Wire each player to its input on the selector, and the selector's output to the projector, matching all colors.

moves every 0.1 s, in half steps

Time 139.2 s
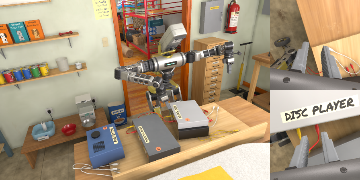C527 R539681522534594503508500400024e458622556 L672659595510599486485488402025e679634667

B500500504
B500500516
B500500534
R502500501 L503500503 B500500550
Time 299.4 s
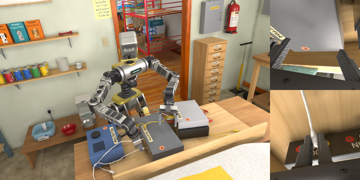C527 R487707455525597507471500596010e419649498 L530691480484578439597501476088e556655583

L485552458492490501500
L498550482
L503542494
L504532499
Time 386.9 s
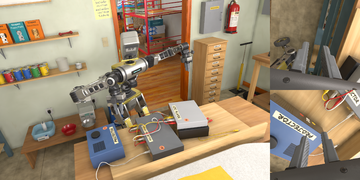C527 R456660484508599485595488470024e390635510 L598660626515599492530488405024e571635696

B500500455
R498500500 L500500498 B500500446
R498500500 B500500439
B500500433
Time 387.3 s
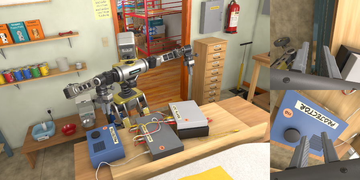C527 R434660488505599484588488455024e374635523 L598660604513599490514488402024e582635678

B500500428
B500500424
L500500498 B500500420
R498500500 B500500418
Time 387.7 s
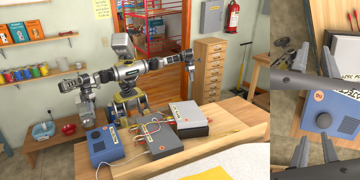C527 R406660498502599483576488436024e356635546 L592660574511599487491488401024e593635651

B500500417
B500500418
B500500419
B500500421
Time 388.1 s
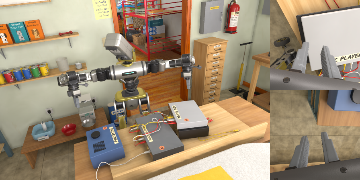C527 R379660517498599483558488420024e342635575 L578660545507599485468488406024e598635619

B500500425
B500500430
B500500435
R502500499 L501500502 B500500442
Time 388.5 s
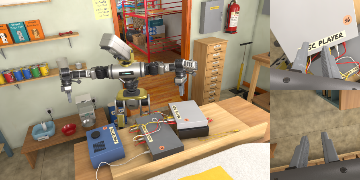C527 R360660537494599484540488409024e336635602 L561660524504599484449488415024e595635591

B500500449
B500500458
B500500466
R501500499 B500500476
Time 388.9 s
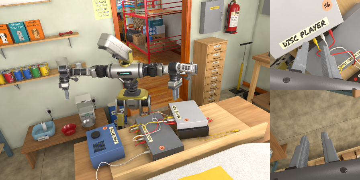C527 R352660550493599485529488405024e335635619 L549660514502599483439488421024e591635574

L501500501 B500500485
R501500499
L501500501
hold
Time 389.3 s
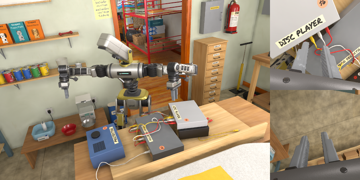C527 R351660551492599485528488405024e335635623 L548660512502599483438488422024e590635572

hold
hold
E508500
E529500
E560500
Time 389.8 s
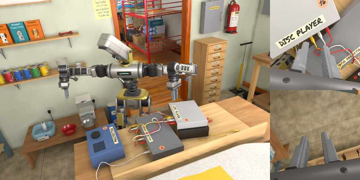C527 R351660551492599485528488405024e335635622 L548660512502599483438488422024e590635572

E593500
E622500
E642500
E651500
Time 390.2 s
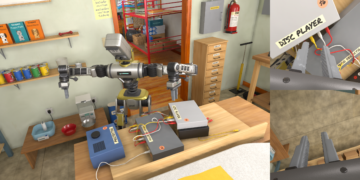C527 R351660551492599485528488405024e335635622 L548660512502599483438488422024e590635572

E649500
E635500
E611500
E578500
